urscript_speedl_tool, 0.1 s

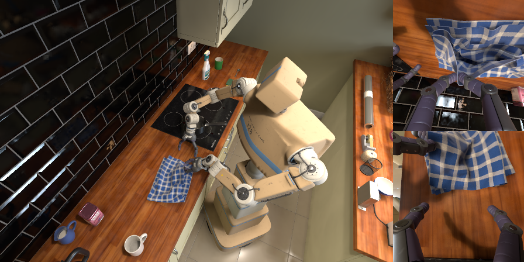R -29 1195 816, -12 88 -47, -85 15 50, 110, tips 0 -63 146, 0 63 147. L -40 1165 687, -66 70 29, -25 16 -95, 0, tips 0 7 147, 0 -8 148. Camera 2165, 2 77 64, 100 -3 0

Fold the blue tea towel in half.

speedl(in_tool([0.000, 0.000, 0.000, 0.00, 0.00, 0.00]), a=5) # right
rq_move(33) # right
set_thumb([0.000, 0.000, 0.000]) # right
set_index([0.000, 0.000, 0.000]) # right
speedl(in_tool([0.018, 0.005, 0.008, 0.00, 0.00, 0.00]), a=5) # left
rq_move(255) # left
set_thumb([0.000, 0.000, 0.000]) # left
set_index([0.000, 0.000, 0.000]) # left
